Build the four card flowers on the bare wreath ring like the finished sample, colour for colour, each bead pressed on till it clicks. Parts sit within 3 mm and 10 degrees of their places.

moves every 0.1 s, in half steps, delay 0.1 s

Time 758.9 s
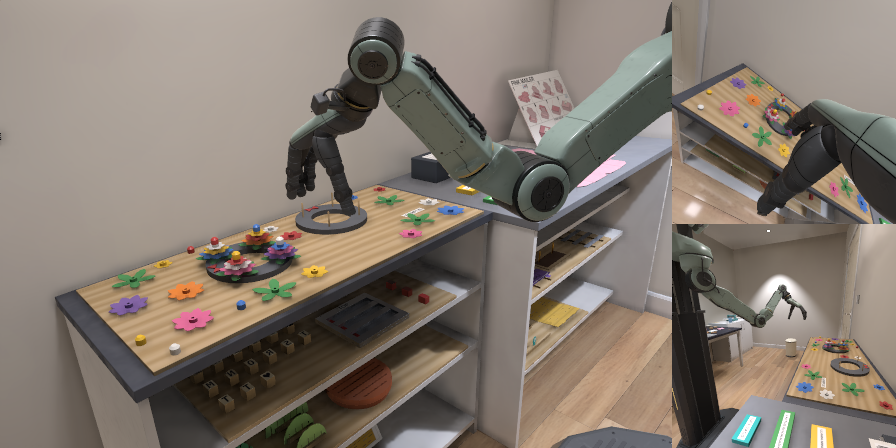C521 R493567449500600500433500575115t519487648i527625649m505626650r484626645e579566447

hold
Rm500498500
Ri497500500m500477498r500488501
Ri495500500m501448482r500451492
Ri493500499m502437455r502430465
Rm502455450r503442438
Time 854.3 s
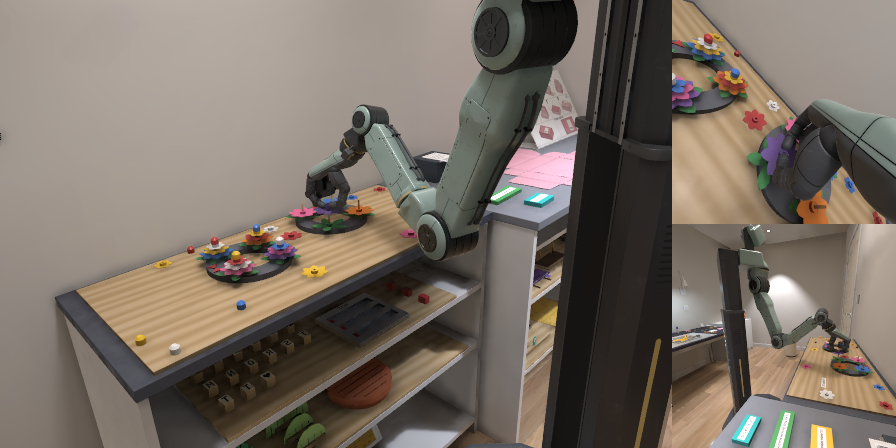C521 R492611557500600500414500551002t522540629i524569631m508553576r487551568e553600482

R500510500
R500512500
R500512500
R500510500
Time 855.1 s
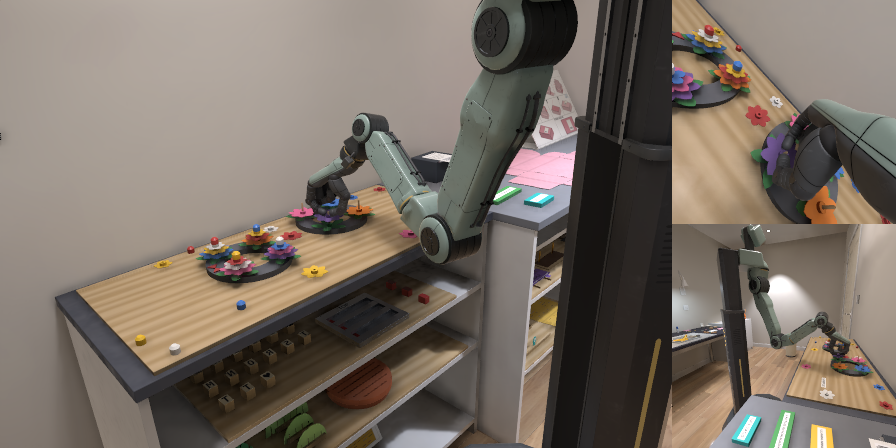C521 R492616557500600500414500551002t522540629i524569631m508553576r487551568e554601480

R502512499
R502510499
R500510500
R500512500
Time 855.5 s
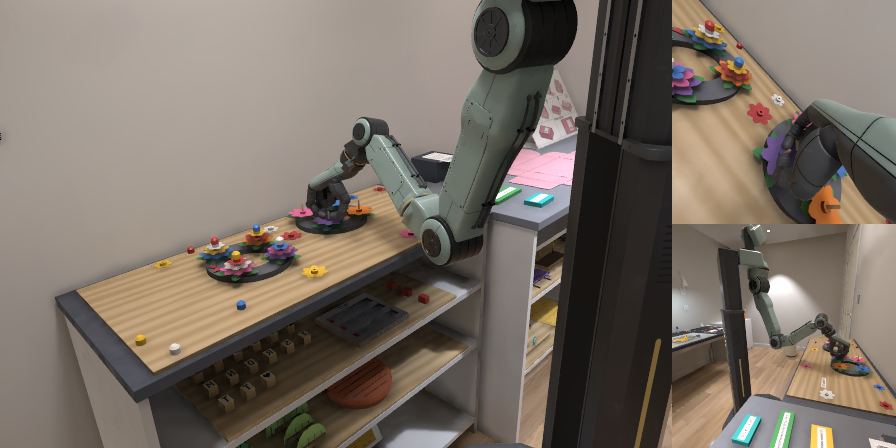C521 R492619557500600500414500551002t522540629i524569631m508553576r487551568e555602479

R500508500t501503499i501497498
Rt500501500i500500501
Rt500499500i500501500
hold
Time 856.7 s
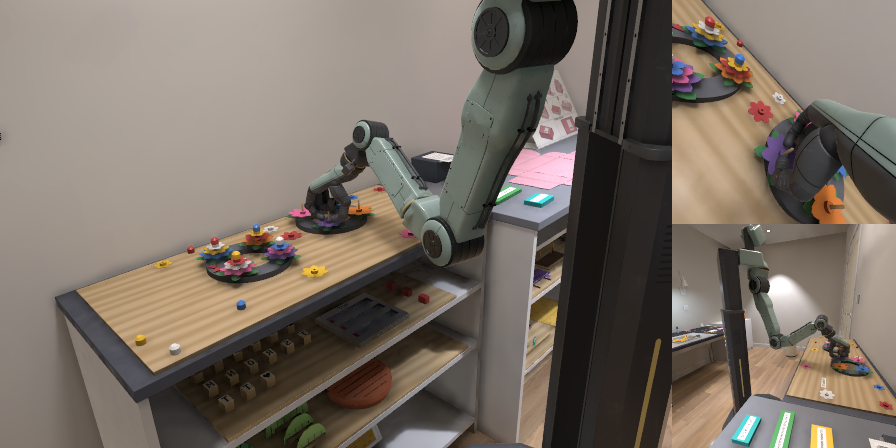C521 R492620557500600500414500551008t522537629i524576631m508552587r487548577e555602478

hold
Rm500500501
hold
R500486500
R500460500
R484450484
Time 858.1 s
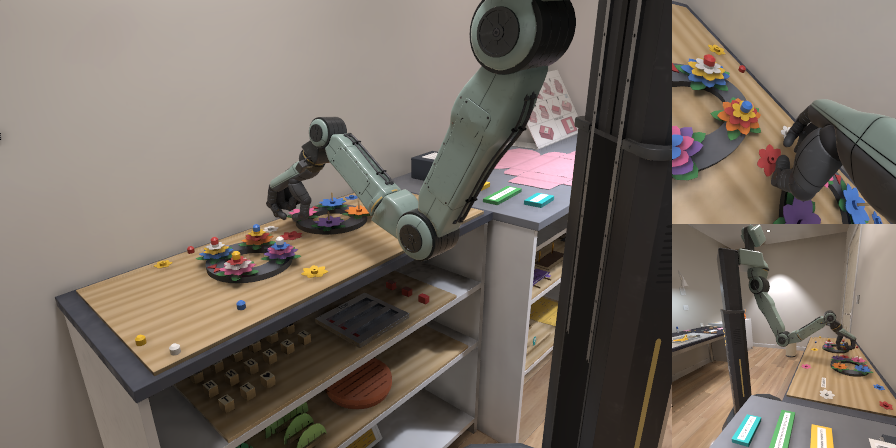C521 R467616551501600500416501554007t522538629i524576631m508552590r487548579e543598481

hold
hold
hold
R502516499
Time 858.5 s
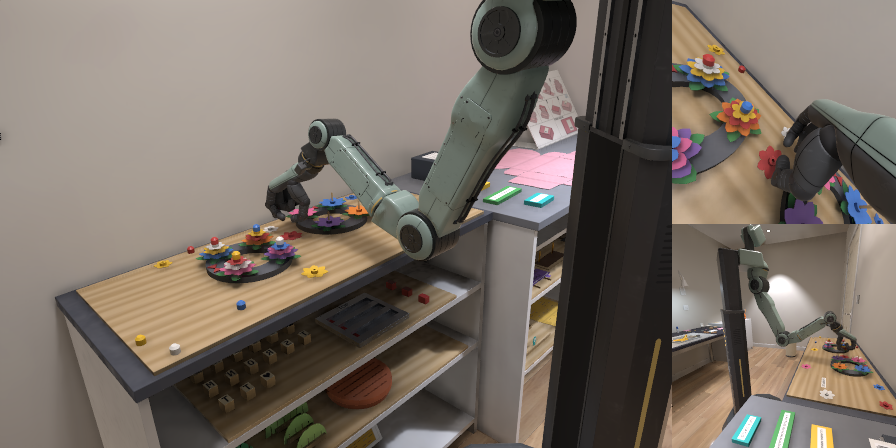C521 R467616551500600500416500554007t522538629i524576631m508552590r487548579e543598480

R502532499
R502540499
R500538500
R500528500
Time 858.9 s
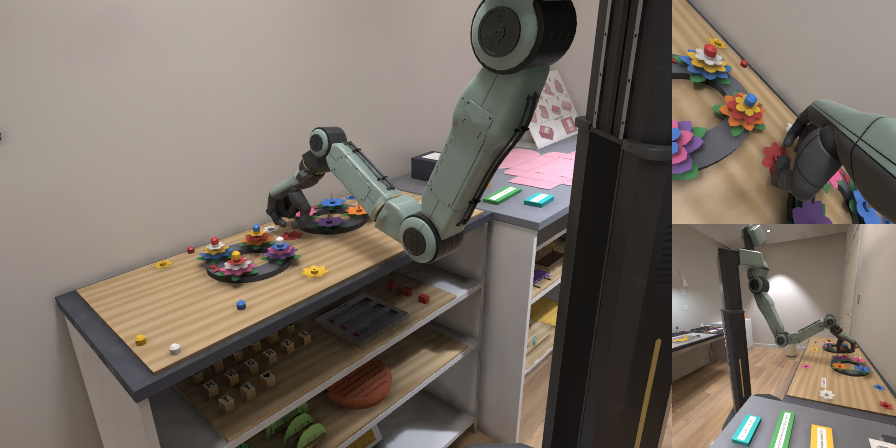C521 R467622551500600500416500554007t522538629i524576631m508552590r487548579e545600479

R500516500
R500506500
hold
hold
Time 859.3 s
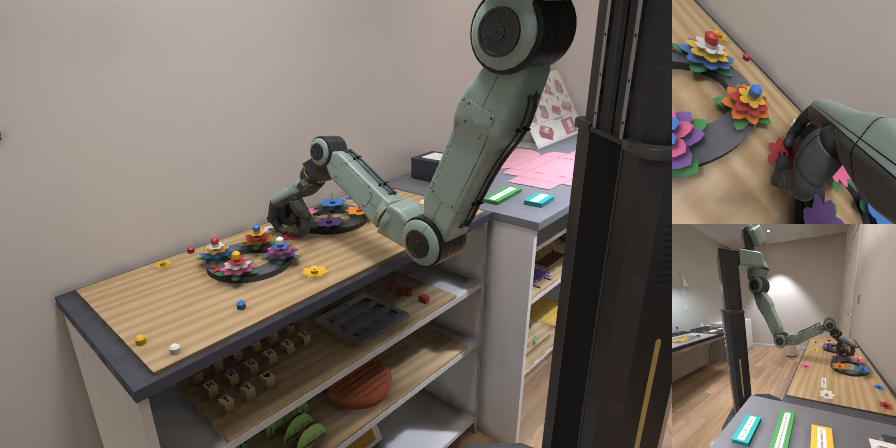C521 R467626551500600500416500554007t522538629i524576631m508552590r487548579e546600478

Rt500503500i500496500
Rt500504500i500495500
Ri500495500
Rt500503500i500496500
Rt500503500
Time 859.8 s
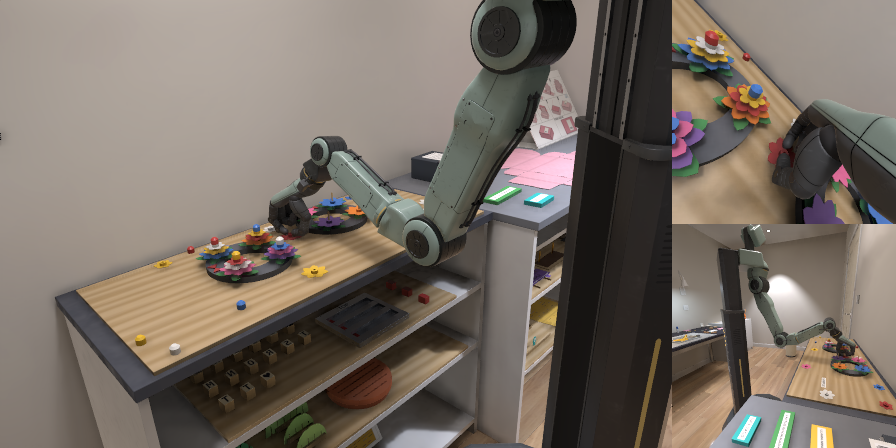C521 R467626551500600500416500554002t522541629i524571631m508552590r487548579e546600477

Rt500499499i500499499
Rt501501498i501496498m500500498r500500498
Rt501503497i501495497m500499496r500500496
Rt501504498
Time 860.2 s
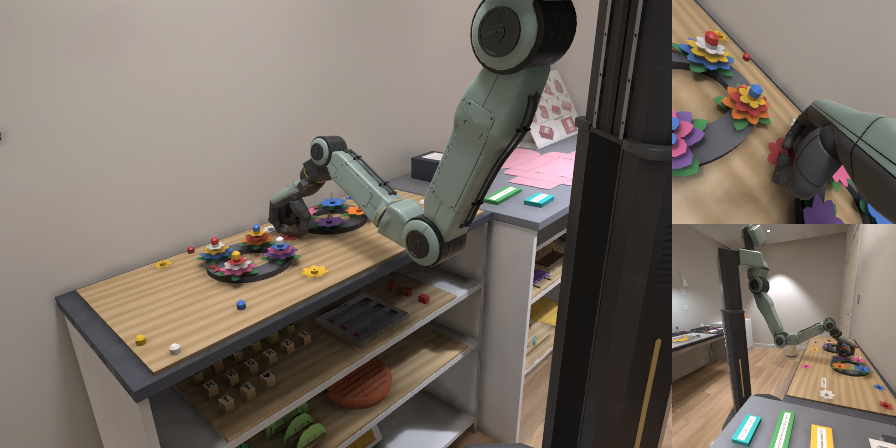C521 R467626551500600500416500554001t522541629i524570631m508552590r487548579e546600477

Rt501506498i501495498m500500496r500500496
Rm500500496r500500497
Rm500500496r500500497
Rm500500496r500501497
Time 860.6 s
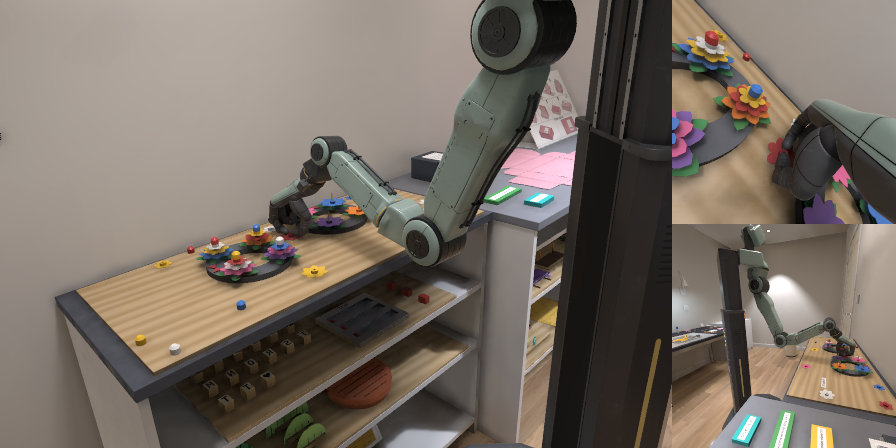C521 R467626551500600500416500554001t522541629i525569631m508552584r487549574e546600477

R500494500500502500500
R500480500m500500496r500501497
R508456504500508500500
R524434513500518500500t500506497m500501497r500501497
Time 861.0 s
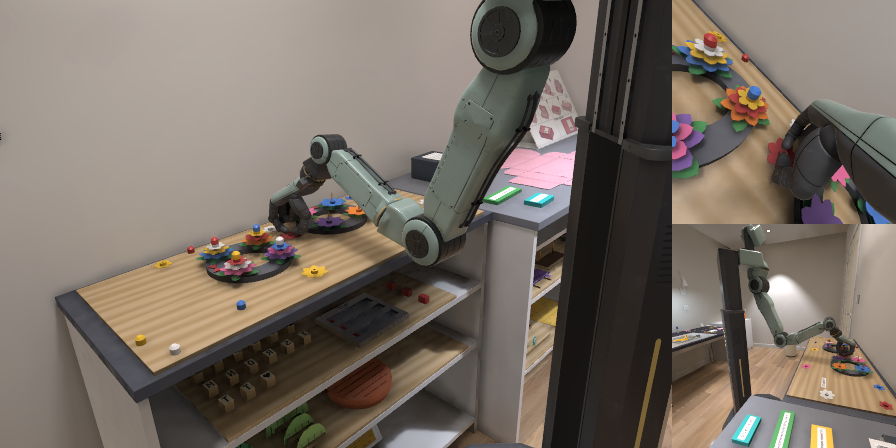C521 R467624551500600500416500555001t523541629i525569631m508552579r487550570e546600478

R544430525500524500500
R566442535500528500500
R579460543499530498500m500502499r500501499
R586476547499532498500
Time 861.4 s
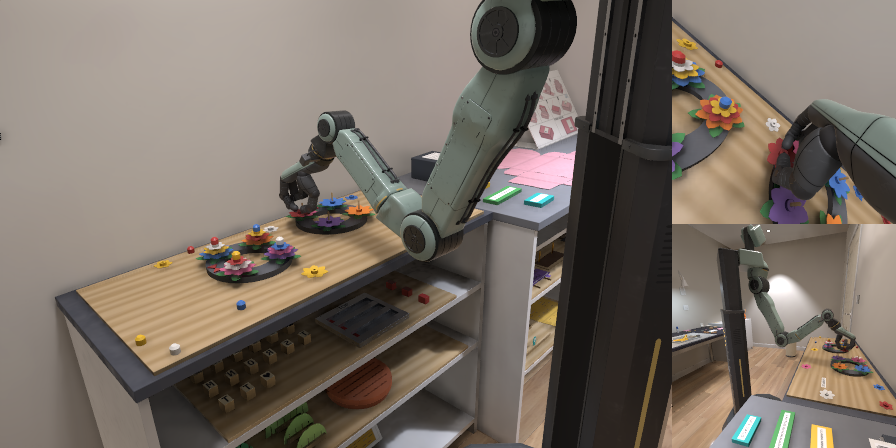C521 R476610556499600501427499568001t522541629i525570631m508553576r487551568e546599481

R589486547499532498500
R590494549499532498500
R589500547500532500500
R588504546502530499500
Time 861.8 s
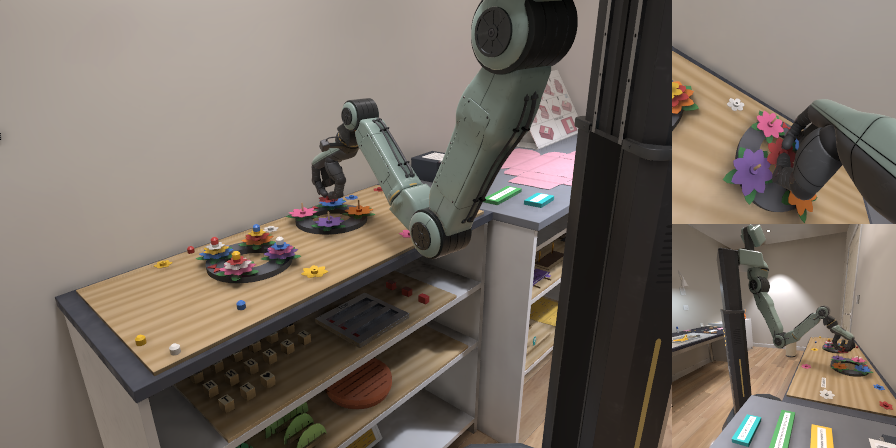C521 R493607565499600500443500582002t522541629i525570631m508554575r487551567e551599484

R574510539500524497500
R551516528500516497500
R528514515500508497500
R511506505
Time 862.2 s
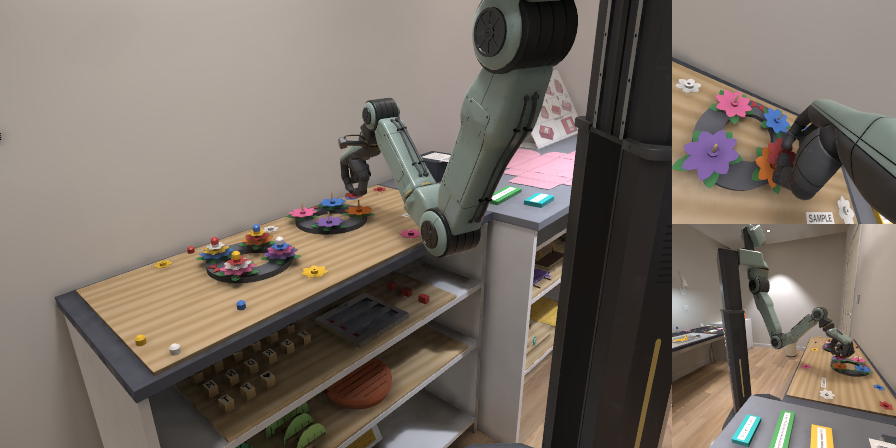C521 R511609575500600500462500592002t522541629i525570631m508555575r487551567e556600484

R501502502
hold
hold
R499502498500502500500
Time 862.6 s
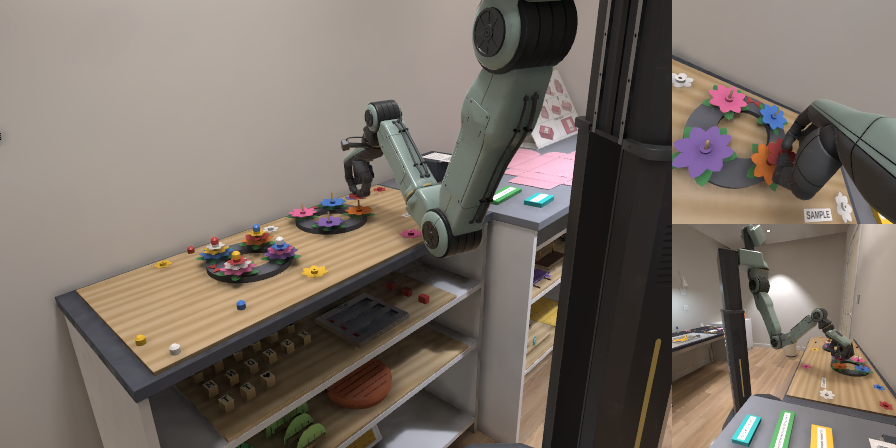C521 R513610576500600500463500593002t522541629i525570631m508555575r487551567e556600484

R499506498501506502500
R499510498501508502500
R499510498500504500500
R500510500
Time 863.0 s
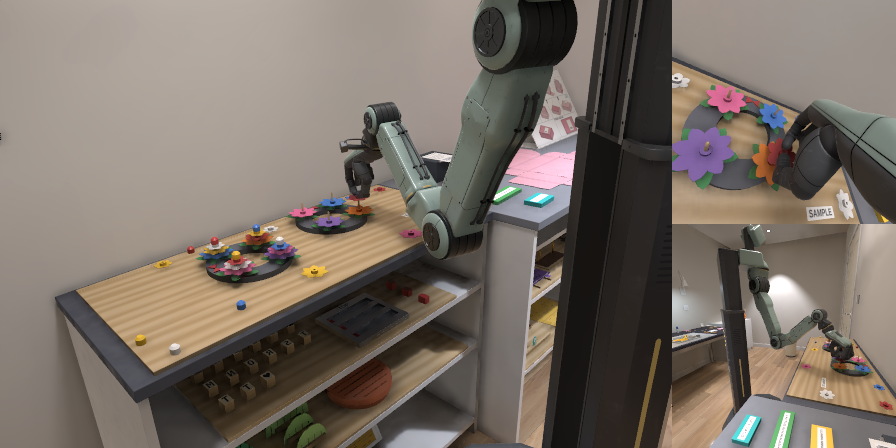C521 R512611576500600500466500594002t522541629i525570631m508555575r487551567e556600483

R500510500
R500510500
R500510500
R500512500
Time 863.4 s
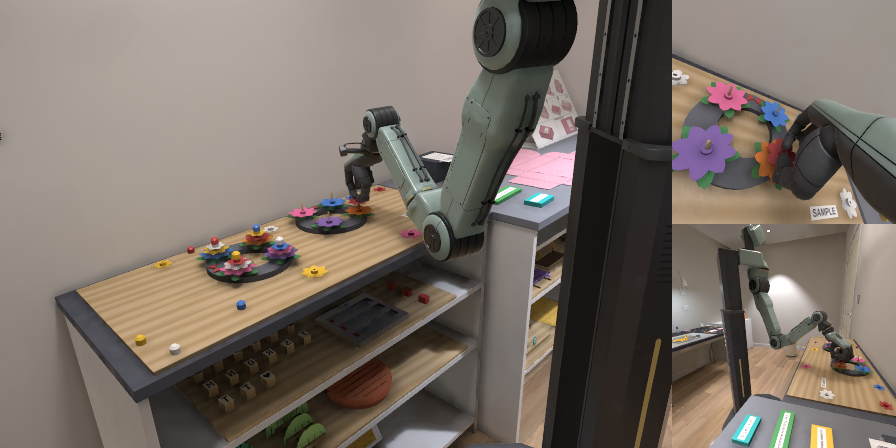C521 R512613576500600500466500594002t522541629i525570631m508555575r487551567e556601482

R500512500
R500512500
R500512500
R500510500
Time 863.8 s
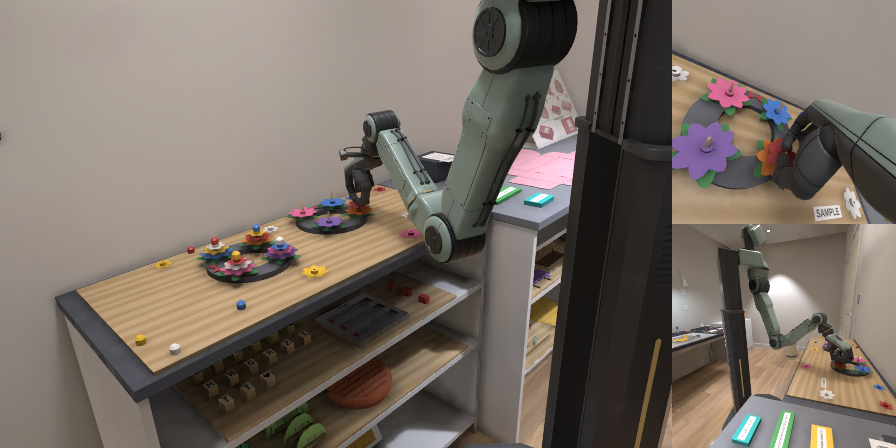C521 R512616576500600500466500594002t522541629i525570631m508555575r487551567e557601481

R500510500
R500508500t500503499i500497499
Rt500500501i500499500
Rt500499500i500501500
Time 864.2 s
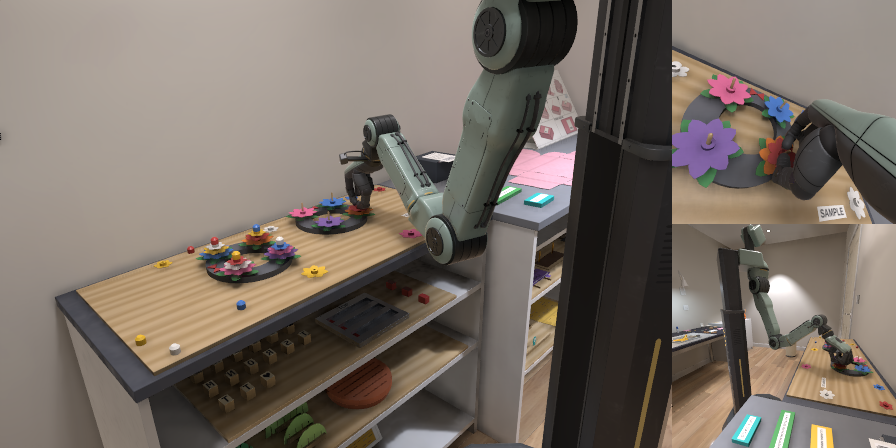C521 R512618576500600500466500594002t522541629i525570631m508555575r487551567e557602480

hold
Rt500498500i500502500
Rt500498500i500502500
Rt500497500i499505500m500499505r500498504
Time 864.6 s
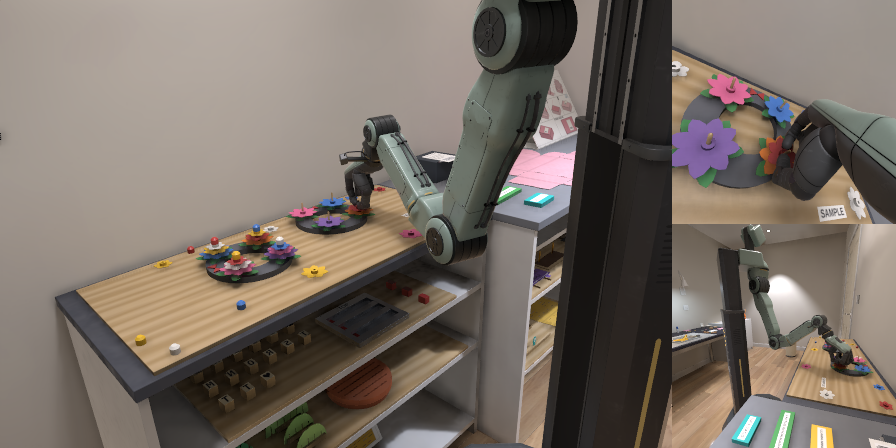C521 R512618576500600500466500594004t522540629i524571631m508555575r487551567e557602480

Rm500499507r500497507
Rm500500507r500498509
Rm500500507r500499507
Rm500499506r500500505
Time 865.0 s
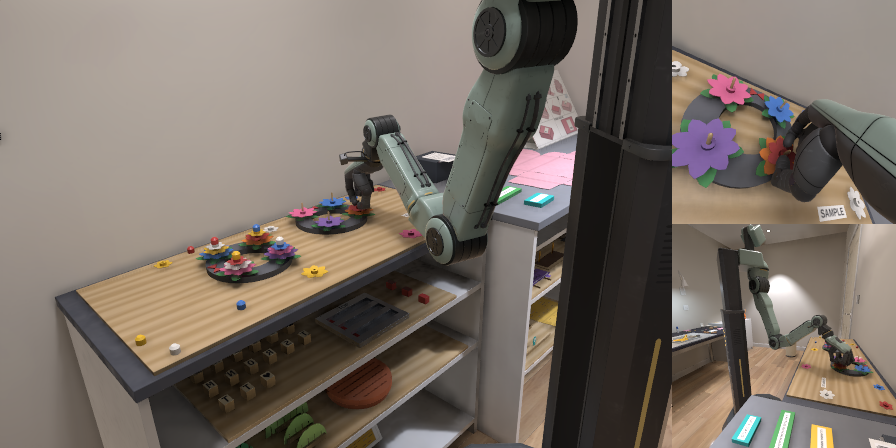C521 R512618576500600500466500594008t522537629i524575631m508554582r487549574e557602480

Rm500499505r500500503
Rr500500502
hold
hold
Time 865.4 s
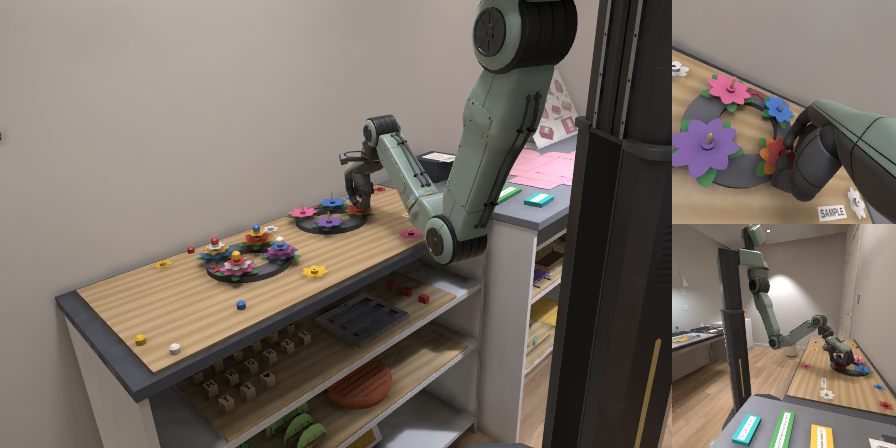C521 R512618576500600500466500594008t522537629i524576631m508553589r487548579e557602480

R502478499
R505460494
R527464472
R551482447
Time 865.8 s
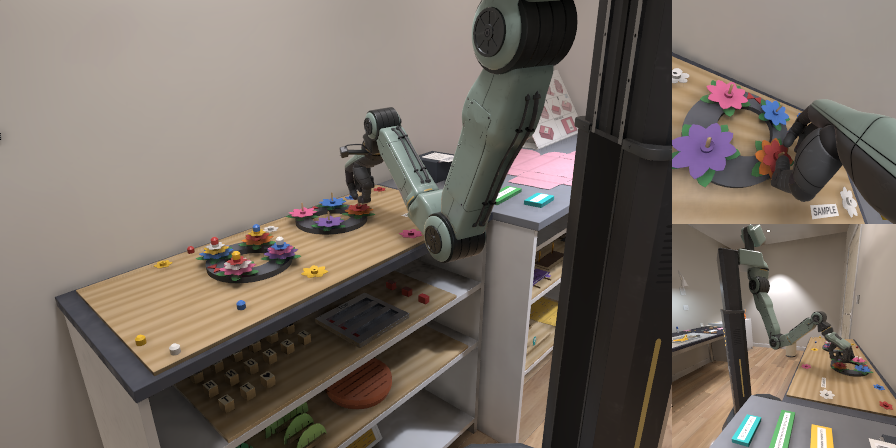C521 R513612575500600501466499594008t522537629i524576631m508553589r487548580e557601481

R564492434
R566498430
R567500429
R567502429
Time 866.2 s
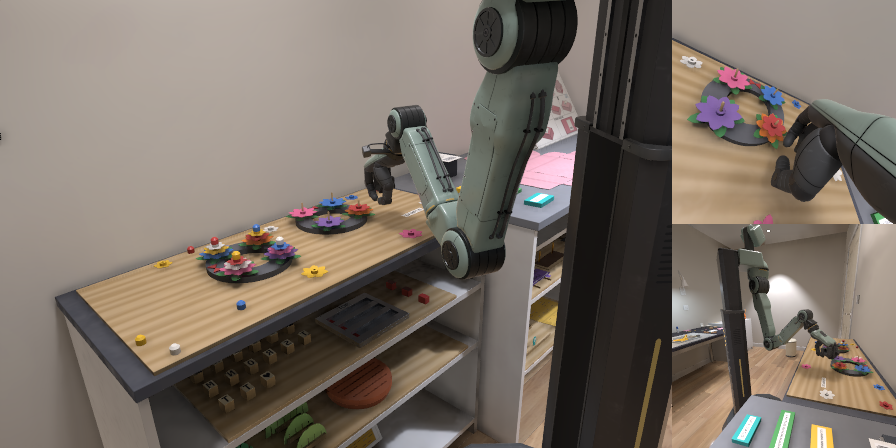C521 R527611561500600501466499594008t522537629i524576631m508553589r487548580e563605470

R567508431497498500500
R562514435
R548524450
R530528469
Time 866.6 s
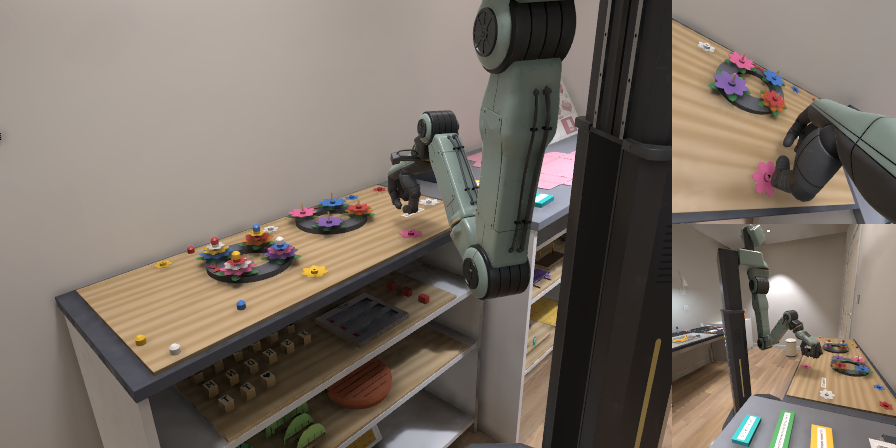C521 R541613546499600501466499594008t522537629i524576631m508553589r487548580e570608455

R514520485
hold
hold
hold
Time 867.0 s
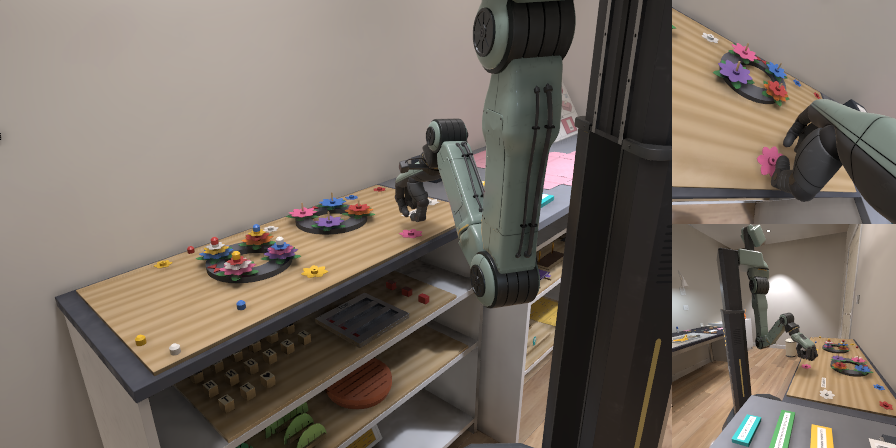C521 R544616543499600500465500594008t522537629i524576631m508553589r487548580e572608448

R500516500
R498532501
R500540500
R500540500
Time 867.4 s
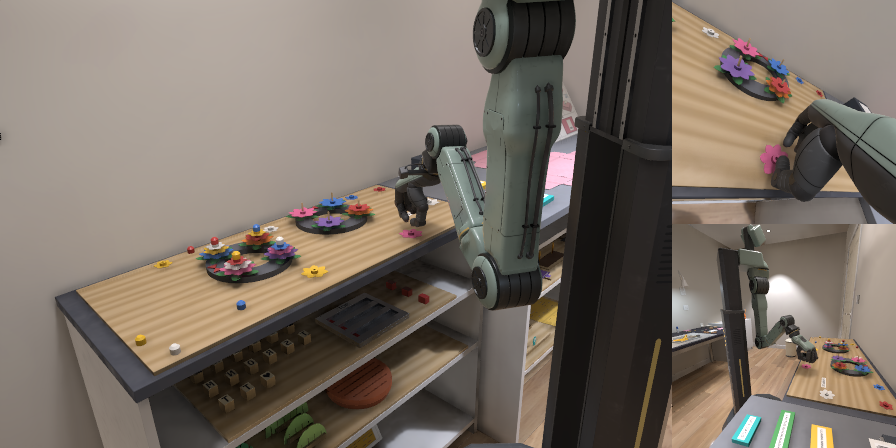C521 R544620544500600500465500594008t522537629i524576631m508553589r487548580e572608446

R500530500
R500516500
R500506500
hold
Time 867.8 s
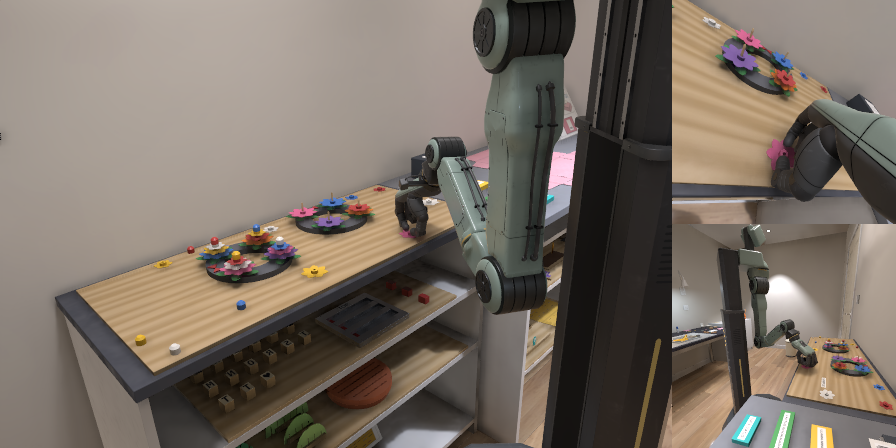C521 R544626544500600500465500594008t522537629i524576631m508553589r487548580e573608442

hold
Rt500503500i500496500
Rt501504500i501494500
hold
Rt500503500i500496500
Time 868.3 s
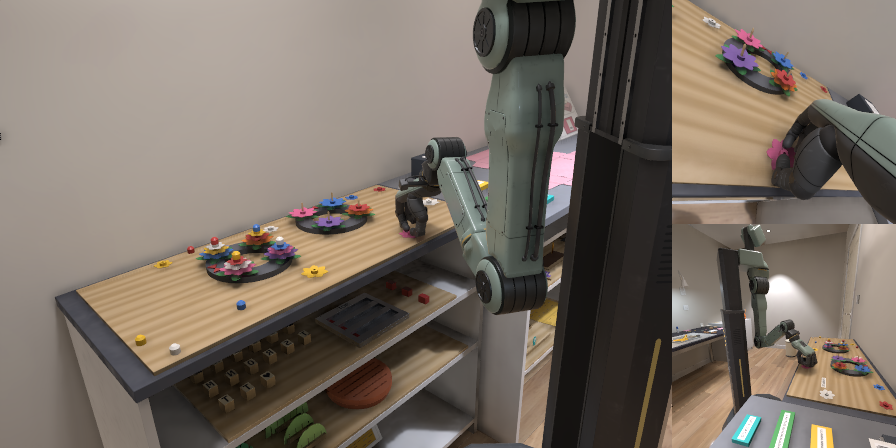C521 R544626544500600500465500594004t522539629i524572631m508553589r487548580e573608442

hold
Rt500498499i500499499
Rt500500498i501496497m500500499r500500499
Rt501502498i501495497m500500496r500500496
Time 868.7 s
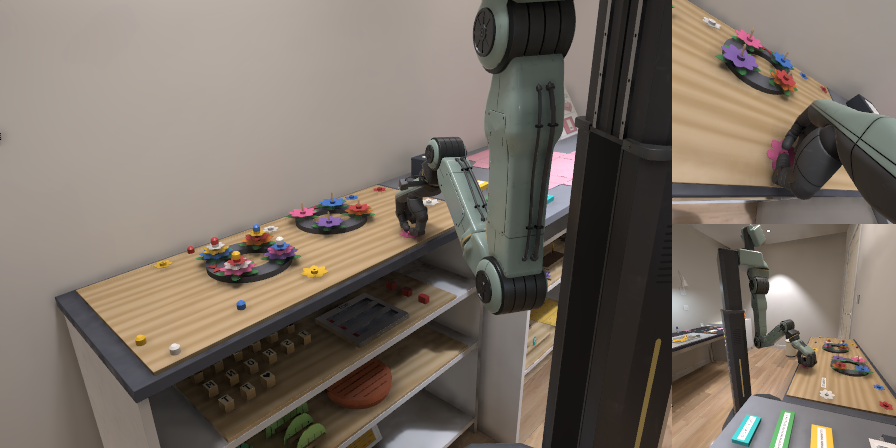C521 R544626544500600500465500594001t522541629i524570631m508553589r487548580e573608442

Rt501505498i501494498
Rm500500496r500500496
Rt500506498m500500496r500500497
Rm500500496r500500497
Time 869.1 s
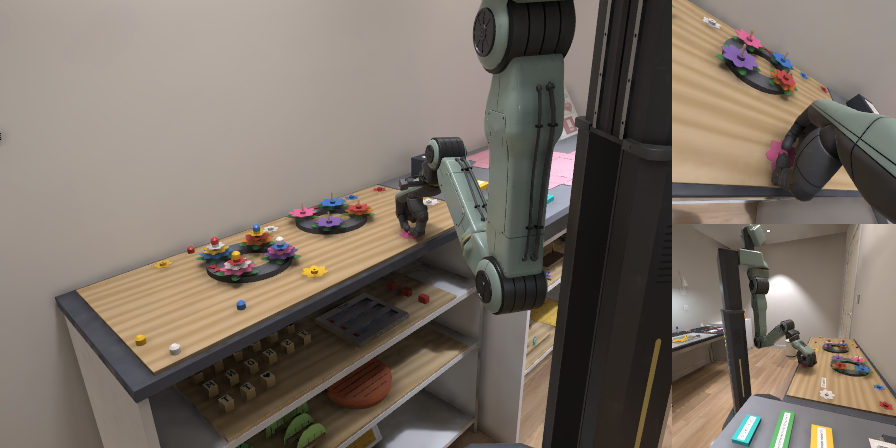C521 R544626544500600500465500594002t523539628i524568631m508553585r487548575e573608442

Rm500500496r500501497
R500492500
R500480500m500500496r500501497
R488460504500494500500
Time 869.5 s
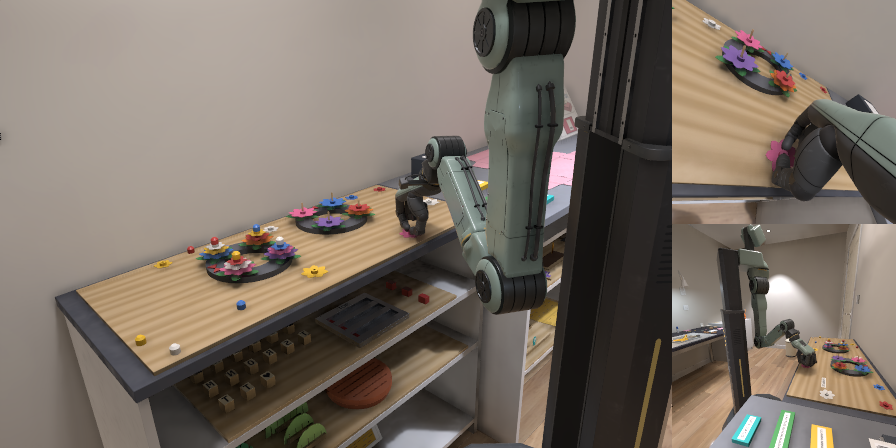C521 R544625544500600500465500594002t522540629i524568631m508553579r487549571e573608442

R469440507500490500500m500501497r500501497
R445436516500486500500
R424450521499482498500
R410466524499482498500r500501499
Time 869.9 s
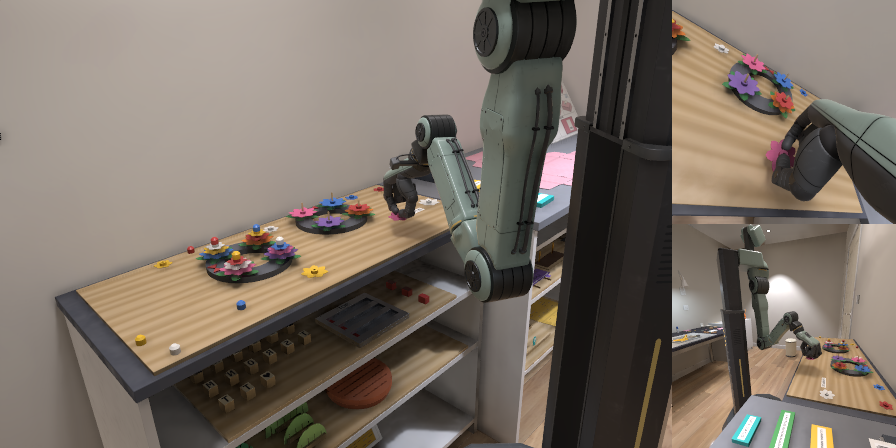C521 R535613546500600500458500591002t522540629i524568631m508554576r487550568e570608453

R403480526500480500500
R402488527500480503500
R402494527500480503500
R403498526501482502500
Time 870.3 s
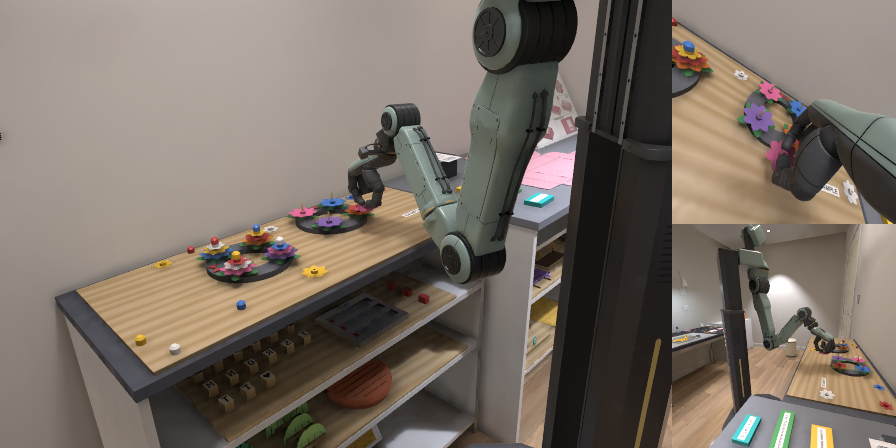C521 R513609552501600500445501583002t522540629i524568631m508554576r487551567e563606467

R405502525501484502500
R417504521501486502500
R441506517501490502500
R466506511500494503500
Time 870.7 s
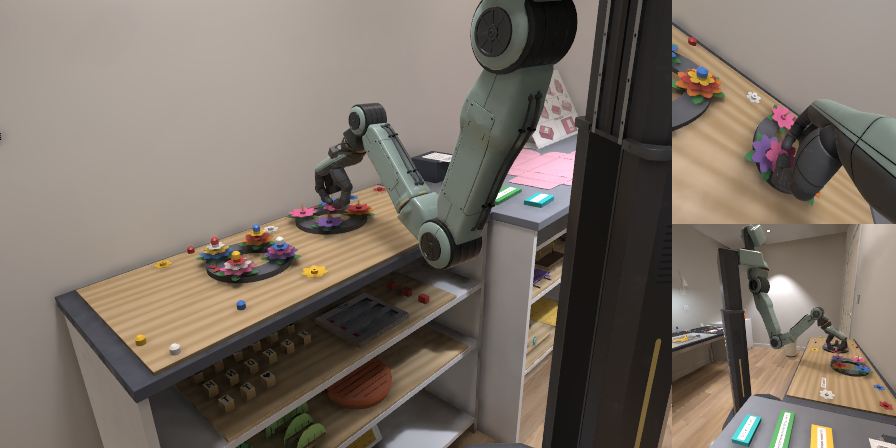C521 R494609557501600500435501576002t522540629i524568631m508554576r487551567e554602477

R488502504
hold
hold
hold
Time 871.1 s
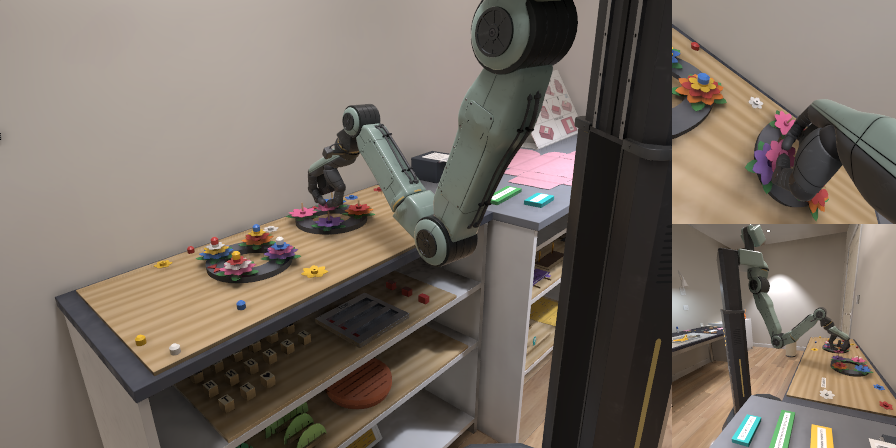C521 R491609557500600499434501575002t522540629i524568631m508554576r487551567e552601479

R501504502501502502500
R503508500501504502500
R502510499500504500500
R500508500
